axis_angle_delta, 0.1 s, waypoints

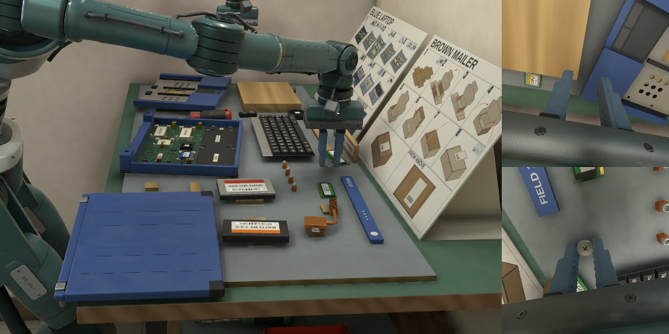R 614 -215 34, 0 1 -100, -96 28 0, 18. L 597 374 134, 0 0 -100, -97 26 0, 30. Base. Camera 58 -1324 506, 31 88 -37, 95 -32 3

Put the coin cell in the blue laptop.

right position: -0.3 0.2 2.0; rotation: -0.96 0.13 -0.25 0.5; gripper: 0.9
left position: 0.0 0.0 0.0; rotation: 0.36 -0.82 -0.44 0.2
base: 0.0 0.0 0.0
